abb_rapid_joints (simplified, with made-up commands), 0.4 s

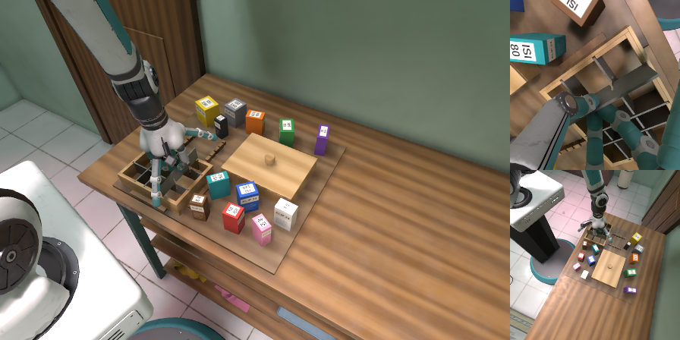R joints -35 29 129 -22 20 -47, 410 206 96, 11 -8 -99, -20 97 -10, 1, tips 0 -6 146, 112 -36 129, 6 8 144, -6 8 144, -112 -36 129. Torso joints 752. Base. Camera 149 -304 685, 48 46 -75, 68 -73 -1
MoveAbsJ [-35.0,29.5,129.0,-21.9,20.3,-46.7], v10, fine, tool0;
g_MoveTo 0.7;
Set_thumb [0.0,-5.9,145.9];
Set_index [111.8,-36.2,129.3];
Set_middle [6.0,7.6,144.0];
Set_ring [-5.8,7.6,144.0];
Set_little [-111.8,-36.2,129.3];
Set_torso [752.2];
Set_base [0.0,0.0,0.0];

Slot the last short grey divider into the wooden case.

MoveAbsJ [-35.0,30.7,128.1,-20.7,20.6,-48.3], v20, fine, tool0;
g_MoveTo 0.0;
Set_thumb [0.0,11.5,134.1];
Set_index [111.5,-36.0,129.6];
Set_middle [-1.4,-1.7,136.7];
Set_ring [1.5,-1.9,136.5];
Set_little [-111.5,-36.0,129.6];
